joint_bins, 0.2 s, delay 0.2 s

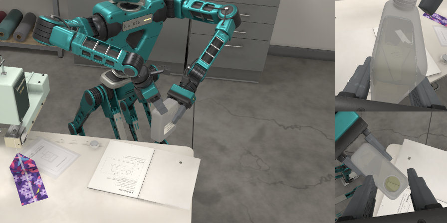R joints -44 130 43 102 -46 51 -37, 486 -194 246, 20 46 -87, 92 -40 0, 50. L joints 102 14 -121 95 -52 2 -29, 472 -139 158, 20 -84 -51, -97 -23 0, 53. Torso joints 142. Camera 1360 -998 1155, -57 54 -62, 65 76 7

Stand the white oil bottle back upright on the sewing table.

124 126 133 128 124 130 131 137 127 128 128 128 128 128 128 126 129
